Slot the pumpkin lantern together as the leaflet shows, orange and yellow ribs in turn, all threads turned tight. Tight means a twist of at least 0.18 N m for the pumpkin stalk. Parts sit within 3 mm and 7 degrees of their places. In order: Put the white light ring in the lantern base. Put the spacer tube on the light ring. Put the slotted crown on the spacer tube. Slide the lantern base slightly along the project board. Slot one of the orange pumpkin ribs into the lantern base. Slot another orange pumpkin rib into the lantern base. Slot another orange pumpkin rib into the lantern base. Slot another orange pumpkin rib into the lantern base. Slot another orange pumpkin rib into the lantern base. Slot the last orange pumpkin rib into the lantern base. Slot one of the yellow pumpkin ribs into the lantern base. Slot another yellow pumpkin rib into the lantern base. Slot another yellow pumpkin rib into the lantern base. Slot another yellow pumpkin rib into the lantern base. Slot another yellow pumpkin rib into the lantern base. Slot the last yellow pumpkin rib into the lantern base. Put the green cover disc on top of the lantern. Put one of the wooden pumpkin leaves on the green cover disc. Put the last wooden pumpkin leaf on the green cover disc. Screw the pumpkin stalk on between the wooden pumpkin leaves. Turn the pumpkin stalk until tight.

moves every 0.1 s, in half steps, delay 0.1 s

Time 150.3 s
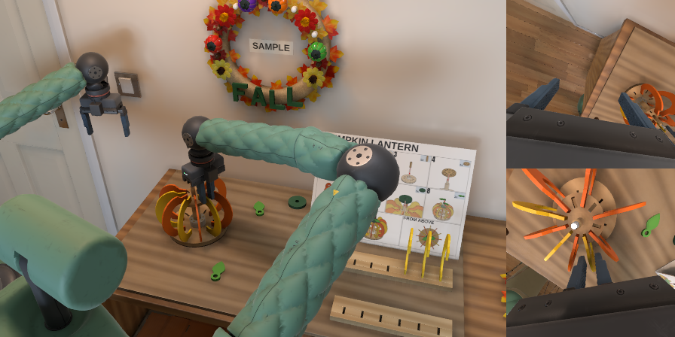C535 R459717527500600500576500565017e549639440 L381693582500600500598500482110e279679519

R609460457500526500500e559490433
R618466455500526500500e561494426
R622474455500526500500e560502424
R623480456500526500500e556504423
R621490456500526500500e553510425
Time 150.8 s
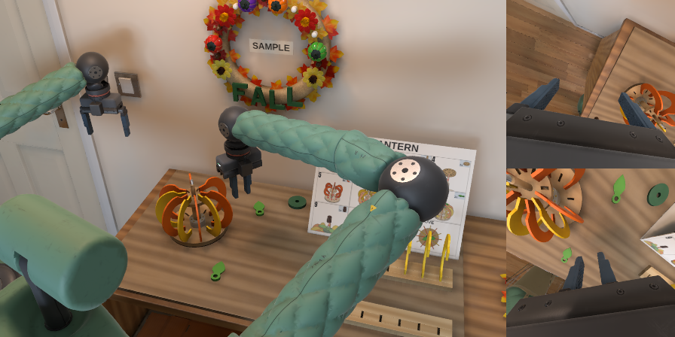C535 R487707517500600500589500546026e565635418 L382693582500600500598500482110e279678519

R623498456499528498500e550516428
R625504458499530498500e545518431
R623508459500530500500e544522433
R623508459500528500500e539524433
R625506458500528500500e535524434
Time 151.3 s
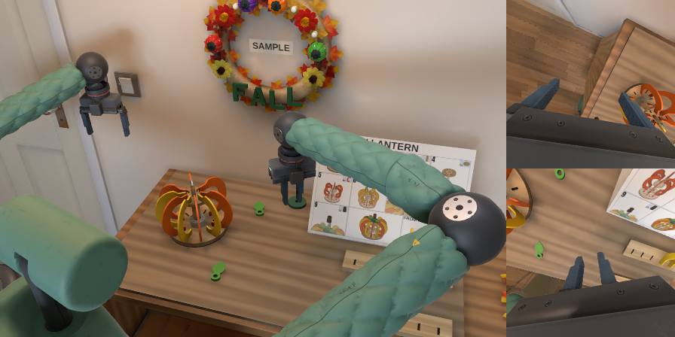C535 R520707506500600500598500521026e580638395 L381693582500600500598500482110e279679519

R622500457500528500500e532524437
R625498455499528498500e527522438
R623500456499528498500e524522443
R626500456500530500500e522524444
R623500459500530500500e519522450
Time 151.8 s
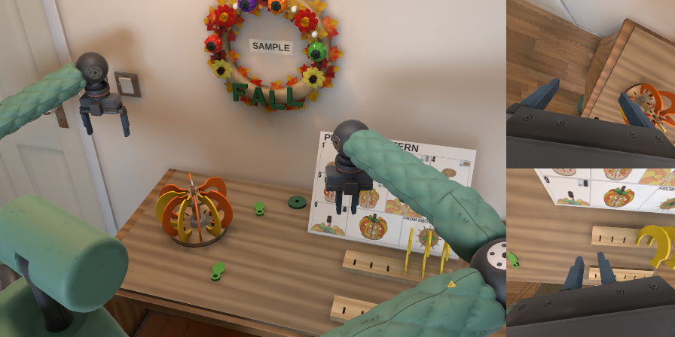C535 R554709495500600500600500495026e589643373 L381693582500600500598500482110e279679519

R617502458499528498500e515522458
R601502463500522497500e511520469
R588502469502518499500e509518475
R567500475500512500500e506514488
R546498481499506498500
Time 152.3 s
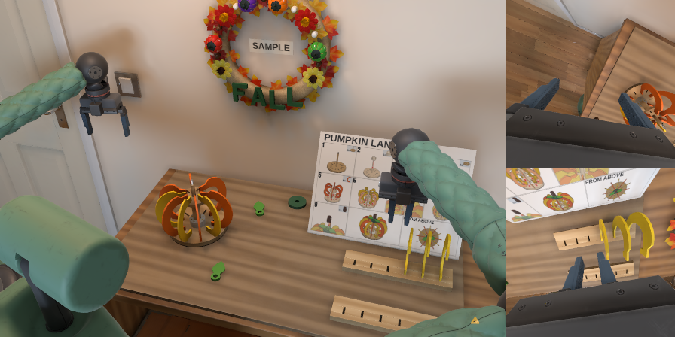C535 R584710486500600500596500471026e593648359 L381693582500600500598500482110e279679519

R525498490
hold
R500498497
hold
hold
hold
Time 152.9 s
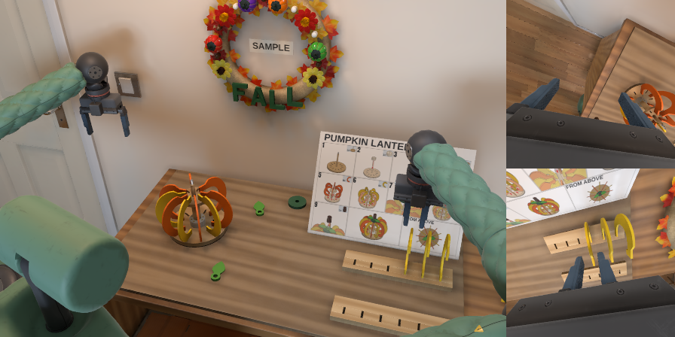C535 R590710483500600500595500469026e594649356 L381693582500600500598500482110e279679519

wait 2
R499522498
R500546497
R503554498501502502500e507520515
R500546497
R500526497
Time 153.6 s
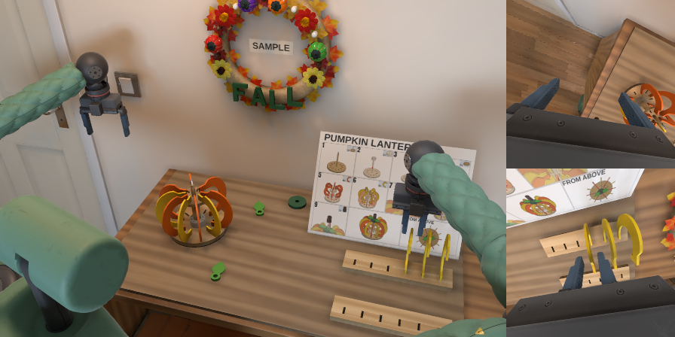C535 R590718484500600500595500468026e595652357 L381693582500600500598500482110e279679519

R500510497500500500474
hold
hold
hold
hold
